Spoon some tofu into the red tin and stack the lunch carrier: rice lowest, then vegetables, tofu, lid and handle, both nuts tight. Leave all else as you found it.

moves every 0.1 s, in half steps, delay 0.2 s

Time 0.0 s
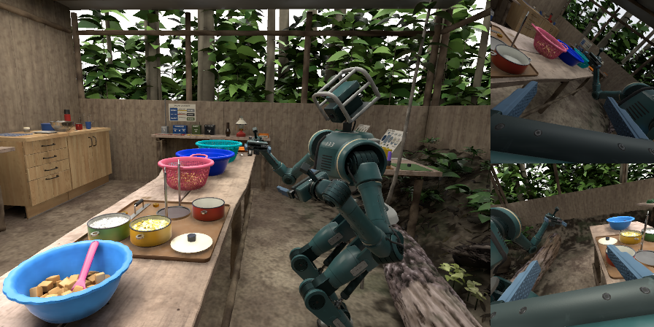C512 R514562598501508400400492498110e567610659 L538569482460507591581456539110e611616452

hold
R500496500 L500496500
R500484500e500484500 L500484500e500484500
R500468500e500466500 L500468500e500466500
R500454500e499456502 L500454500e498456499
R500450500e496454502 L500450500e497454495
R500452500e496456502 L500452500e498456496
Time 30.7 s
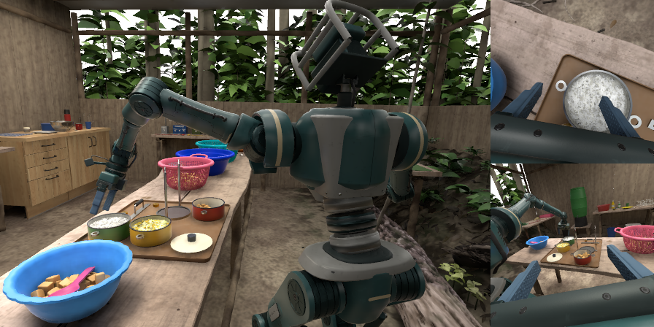C512 R578537548404508474474492596110e650584511 L377593465469592474492524597094e435504430

L506512534508562472500
L505512528506560474500
L503514524508554475500
L504516517506540481500
L502512510503526487500
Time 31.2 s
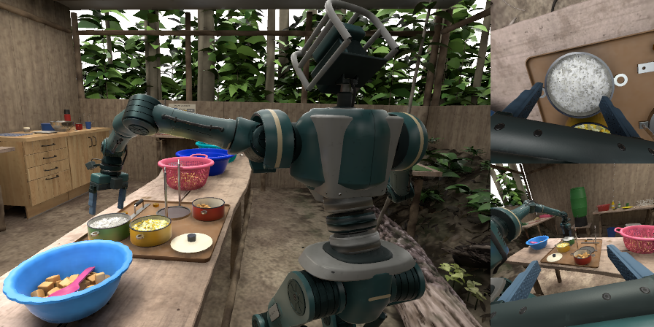C512 R578536548404508474474492596110e650584511 L378596474487599494552512585094e432515425

L500506506502514494500
hold
hold
hold
L502516494501498498500
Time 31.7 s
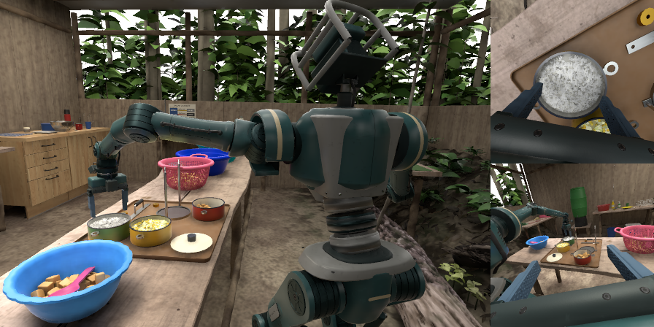C512 R578536548404508474474492596110e650584511 L379599477497600499571503571094e431519428

L503532490501498496500
L502540491
L501538496500500500516
L501524498
hold
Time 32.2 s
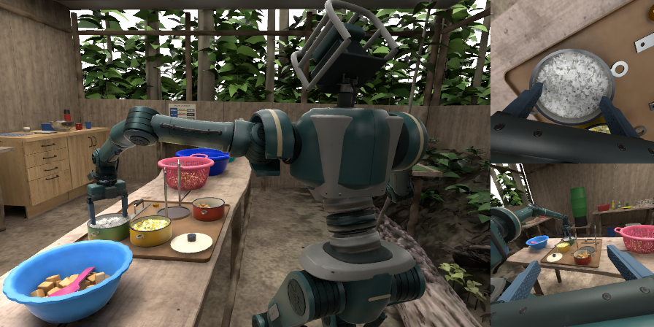C512 R578537548404508474474492596110e650584511 L379606475499600500570501571094e431521428

hold
hold
hold
L500478503
L500452503
L497422503
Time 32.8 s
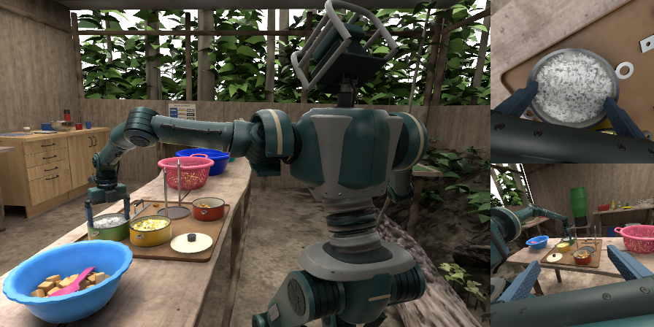C512 R578537548404508474474492596110e650584511 L379608475499600499570501571108e431522429

L499406502
L500396503
L502396504
L505396510
L511398515
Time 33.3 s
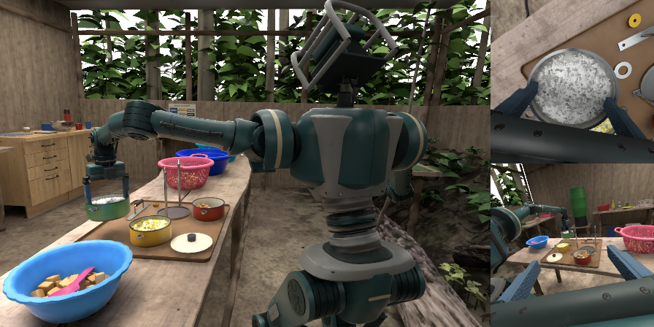C512 R578536548404508474474492596110e650584511 L379585475499600500570501572108e432517423

L521402528
L532410540
L541422551
L546432560499502502500
L551444567
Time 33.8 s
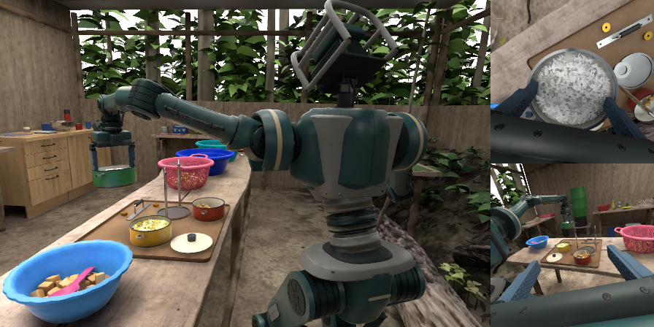C512 R578537548404508474474492596110e650584511 L385559483499600500570501572108e435504426

L555452571500500500500
L559462573
L560472577
L562480579
L560486577
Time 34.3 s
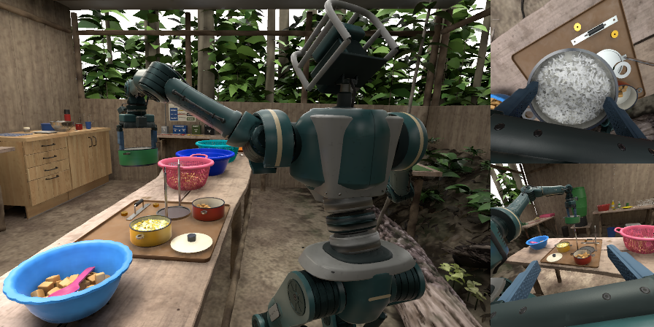C512 R578536548404508474474492596110e650584511 L400547502498600499570502571108e440493437

L560496577
L559506576
L551516564
L538524545
L521536525
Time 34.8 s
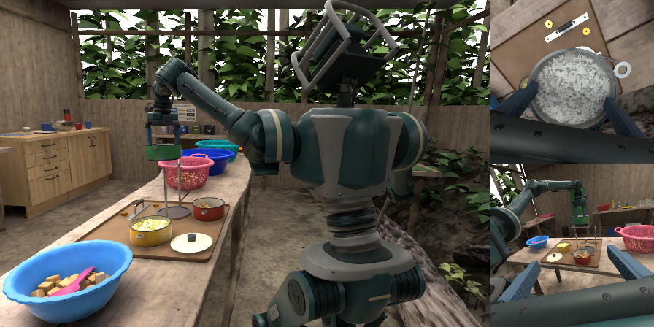C512 R578537548404508474474492596110e650584511 L417546524498600500570502571108e446488453

L509546511e491518511
L503548503
L501542498
L501522498
hold
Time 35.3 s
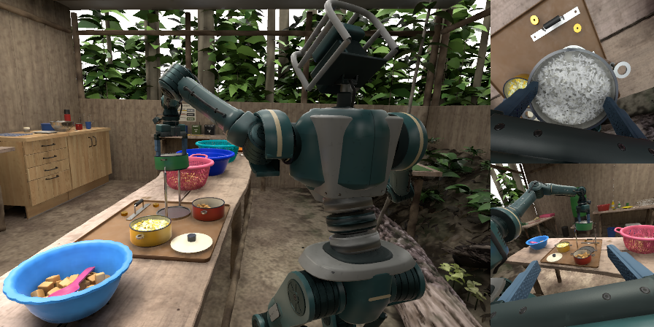C512 R578537548404508474474492596110e650584511 L421559529498600500570501571108e446491459

hold
L500496500503500503500
L500498500506500505500
L503498500508500506500
L503500500509500508500
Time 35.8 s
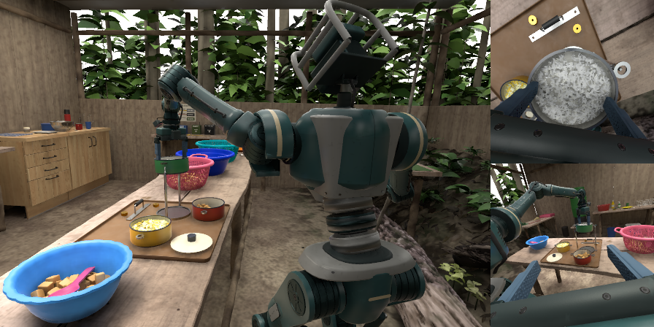C512 R578537548404508474474492596110e650584511 L421561529497600501570501571108e446492459

L503514500
L501528498
L500536500
L502538501
L503550500
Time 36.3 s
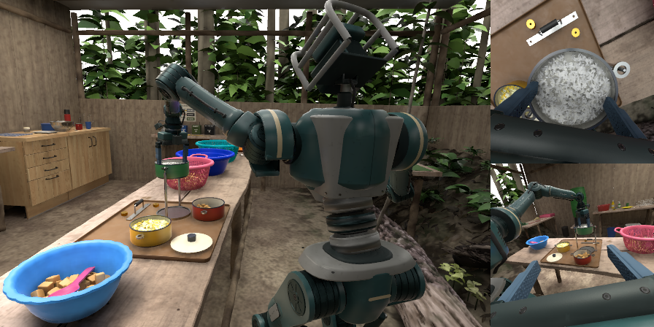C512 R578537548404508474474492596110e650584511 L421566529493600506570501571108e445491456

L501564498
L500578497
L501586498
L503588497
L501584498502498501500
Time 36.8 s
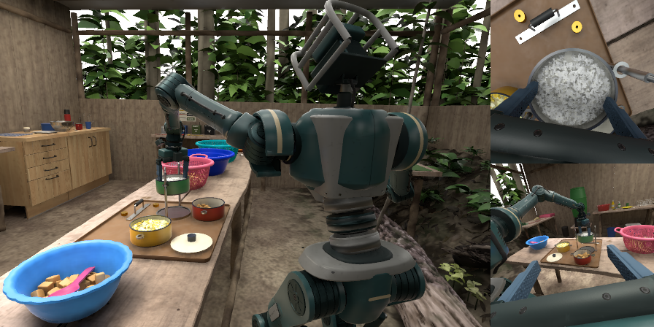C512 R578537548404508474474492596110e650584511 L421584530493600506570501571108e443497460

L501566498
L501544498500500500500
L501528498
L501518498
L501508498
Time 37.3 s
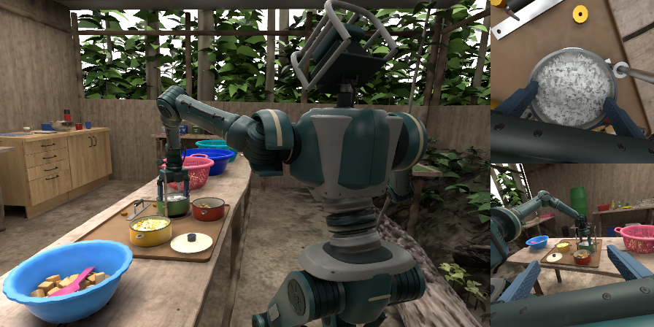C512 R578537548404508474474492596110e650584511 L421604530492599507570501571108e442506466

hold
hold
L501498498500500500490
L501498498500500500490
L501498498498500499490
hold
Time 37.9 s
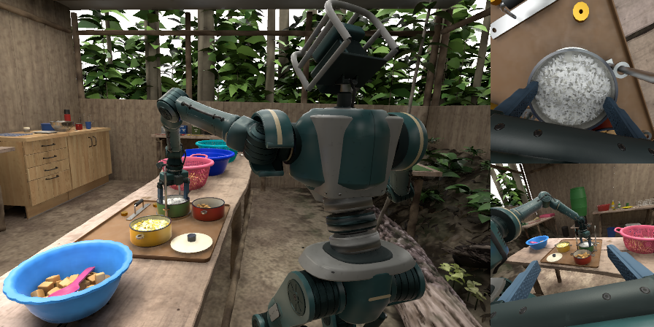C512 R578537548404508474474492596110e650584511 L421606530492599507570501571105e442507467

hold
hold
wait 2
L501478498e496492486
L501450498
L503420500
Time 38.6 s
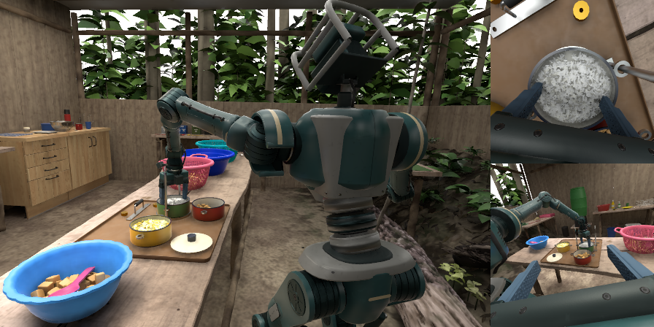C512 R578537548404508474474492596110e650584511 L421605529493600506570501571095e442507467

L501404498
L500408494500502500500
L499426483498506499500
L496448468498508499500
L496466449498510499500
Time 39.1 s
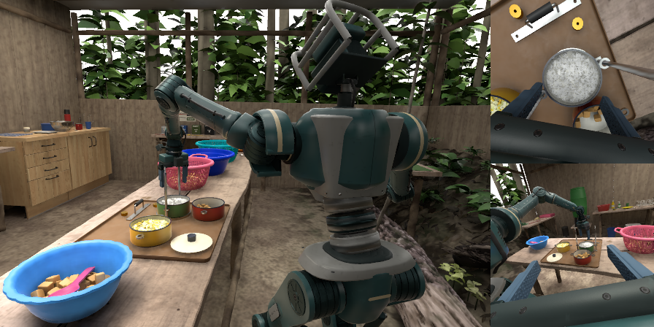C512 R578537548404508474474492596110e650584511 L422584529492599507571501571095e442498459

L492484425497512497500
L489500402497516497500
L488520390497518497500
L489534389494518498500
L490546392494520498500
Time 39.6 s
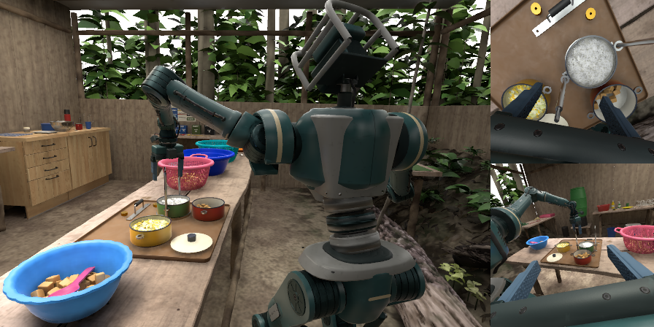C512 R578537548404508474474492596110e650584511 L420577511494600506578501563095e439495440

L493556394495520496500
L492562401497518497500
L492564414496514499500
L495554441496510499500
L496540468497506500500
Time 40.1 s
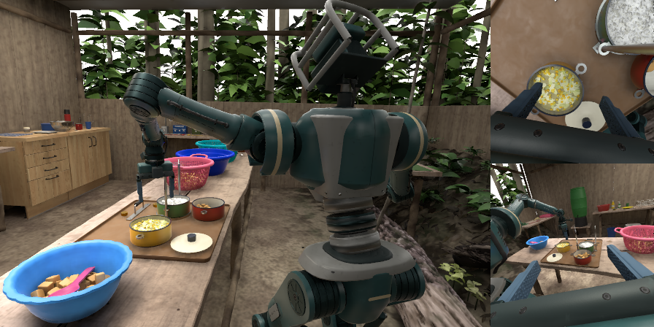C512 R578536548404508474474492596110e650584511 L417590482498600503588500548095e438502416

L499522486
hold
L498500499
hold
L498502499
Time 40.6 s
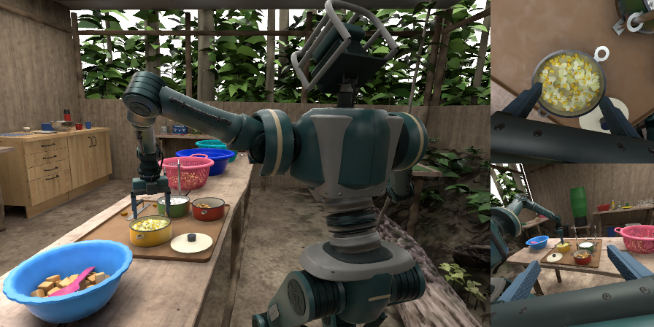C512 R578537548404508474474492596110e650584511 L416599473498600501590501543095e438502414

L498516496498500499500
L494532492
L495540493
L500538497500500500515
L500522500
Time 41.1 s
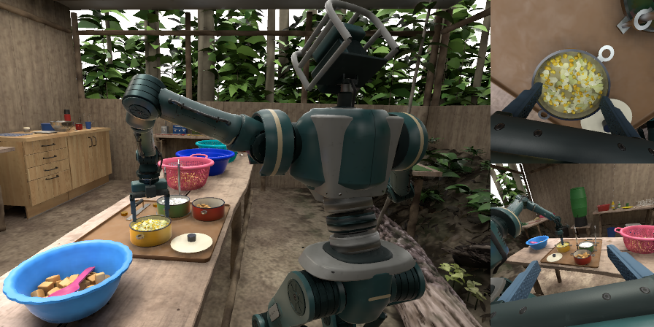C512 R578537548404508474474492596110e650584511 L415603472499600500590501543095e437504415

hold
L502500501
hold
hold
L500478500
L500454500
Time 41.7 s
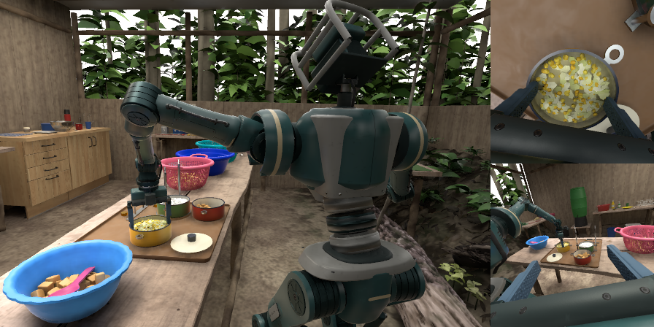C512 R578536548404508474474492596110e650584511 L415608472499600500590501543108e436507416

L497424503
L499408502
L499398502
L499396502
L498398509499500502500
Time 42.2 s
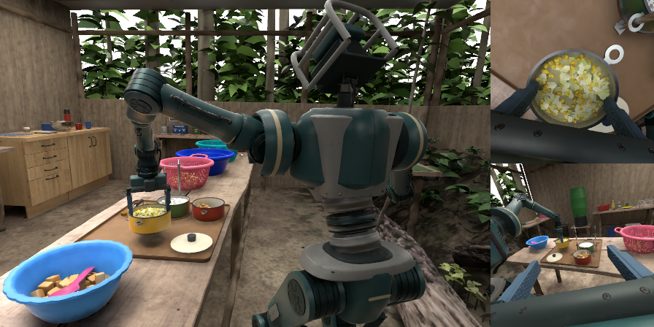C512 R578536548404508474474492596110e650584511 L415594472499600500590501543108e440499413

L499398517
L501402527
L502406538
L504412551
L504420561e502476547
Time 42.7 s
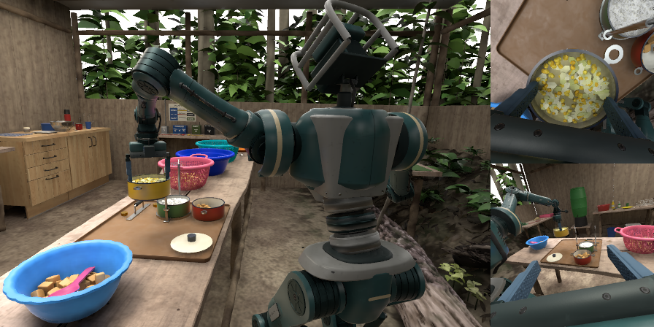C512 R578536548404508474474492596110e650584511 L415566475499600500590501543108e447489410

L506430570e504474561
L507436579e503476571
L505446583e505478578
L506456589e510480587
L508470596e510490593
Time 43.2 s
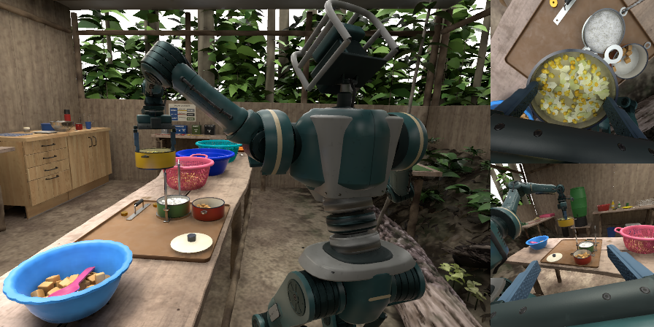C512 R578537548404508474474492596110e650584511 L417546493499600500590501543108e447483424

L509482597e503508589
L509500589e497520581
L506516576e496526570
L505530559e493530554
L503542542e487534537
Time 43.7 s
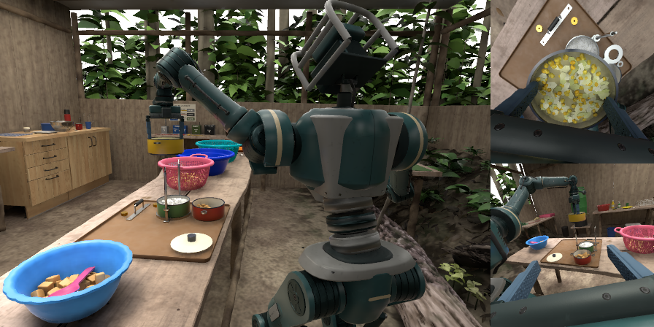C512 R578537548404508474474492596110e650584511 L419540518499600500590501543108e449483449

L501558524e484532518
L499568510
L500560503
L501544498
L501522498
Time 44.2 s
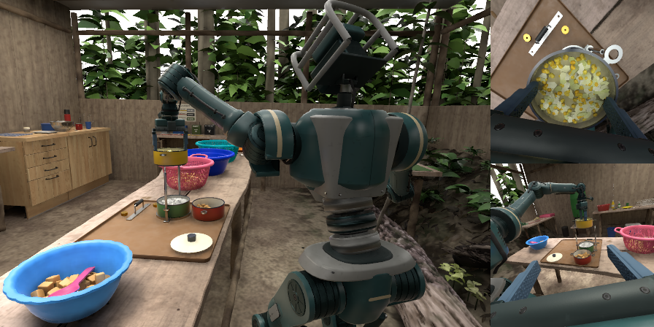C512 R578537548404508474474492596110e650585511 L420554529499600500590501543108e446491458

hold
hold
L501494498
hold
L503498500504500501500
L507502501507500501500
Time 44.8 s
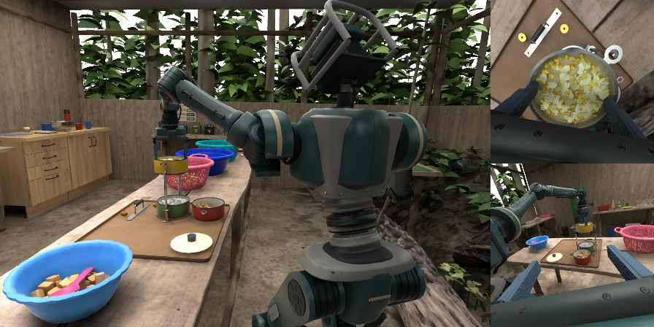C512 R578537548404508474474492596110e650584511 L420561529499600500590501543108e445493459

L507514501
L503526500
L501534498500500500500
L501534498
L501544498
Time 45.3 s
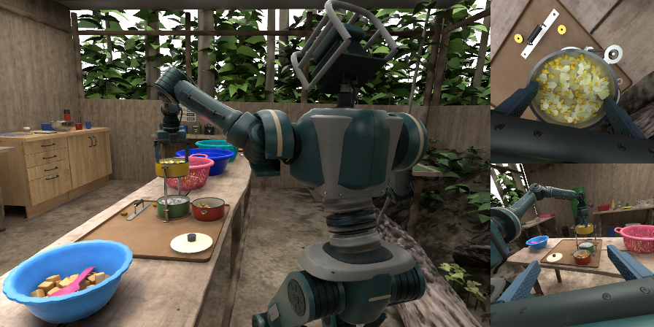C512 R578537548404508474474492596110e650585511 L421565529498600504590500543108e444494457

L500558500
L501568498
L501570498
L501556498
L501536498
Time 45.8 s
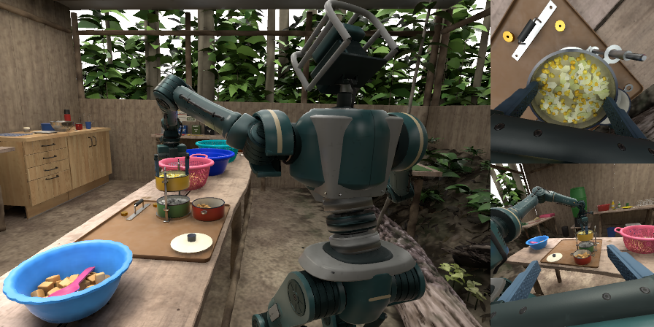C512 R578537548404508474474492596110e650585511 L421580529498600504590500543108e442499460

L501522498
L501516498
L501508498500500500500
hold
hold
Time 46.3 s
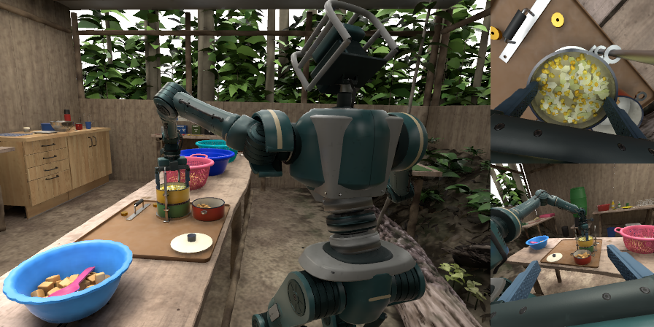C512 R578537548404508474474492596110e650585511 L421592529498600504590500543108e441504463

L501496498500500500490
L501496498500500500490
L500498497500500500492
hold
hold
